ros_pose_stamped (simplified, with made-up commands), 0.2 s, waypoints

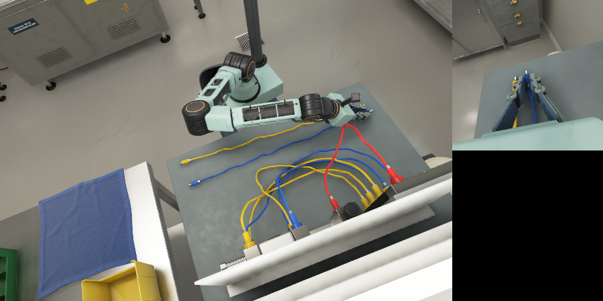R 449 271 23, 9 76 -64, 99 -13 -1, 13. Camera 803 -270 934, -47 5 -88, 45 87 -19
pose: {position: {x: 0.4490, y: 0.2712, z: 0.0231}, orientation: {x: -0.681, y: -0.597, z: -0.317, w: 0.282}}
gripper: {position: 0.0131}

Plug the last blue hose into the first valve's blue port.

pose: {position: {x: 0.4495, y: 0.2706, z: 0.0361}, orientation: {x: -0.681, y: -0.597, z: -0.316, w: 0.282}}
gripper: {position: 0.0000}
